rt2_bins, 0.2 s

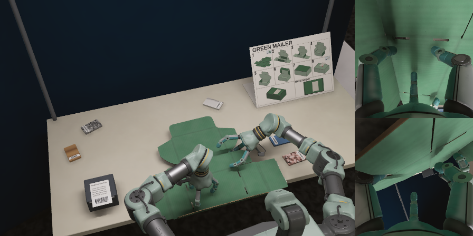R 635 -147 55, 10 82 -56, -53 52 67, 96, tips 0 -57 147, 48 28 146, -49 28 146. L 509 29 32, 3 -1 -100, 90 43 2, 80, tips 0 49 147, 42 -24 147, -41 -24 147. Base. Camera -369 395 1409, 67 -22 -70, -35 -93 -4

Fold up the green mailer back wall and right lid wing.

0 127 128 128 128 127 128 81 128 128 128 128 128 128 128 128 128 128 124 118 128 130 128 110 128 128 128 128 128 128 128 128 128 128 128 128
